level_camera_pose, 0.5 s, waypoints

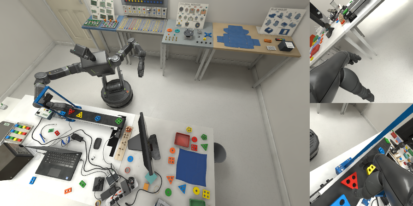R -893 1028 493, 0 100 0, 99 0 13, 64, tips 15 7 124, 24 87 125, 6 87 125, -10 40 66, -21 39 60. L -210 1090 1001, 0 100 0, 21 0 98, 96, tips 15 12 123, 21 -106 124, 4 -106 125, -13 -107 122, -28 -104 102. Base. Camera 1163, -3 88 47, 100 3 0
R277757373500600500599500513064t500500500i500500500m500500500r500500500l500500500 L447772500500600500521500598096t500500500i500500500m500500500r500500500l500500500 B500500500

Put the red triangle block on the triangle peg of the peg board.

R277768373500600500599500515065 L447773500
